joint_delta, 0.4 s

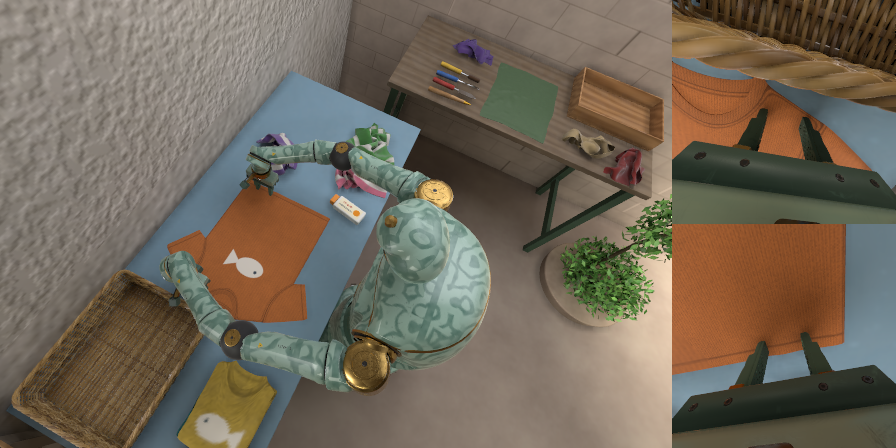R joints 88 18 -98 42 -115 88 -91, 645 -218 15, 0 0 -100, 100 0 0, 46. L joints 83 18 -83 42 106 -95 -36, 645 216 16, 0 0 -100, 100 1 0, 45. Torso joints 272. Base. Camera 222 329 1148, 9 -43 -90, -90 -42 12

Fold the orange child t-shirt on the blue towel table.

R497497500494501498498493 L500497501494500501496494 B500500500
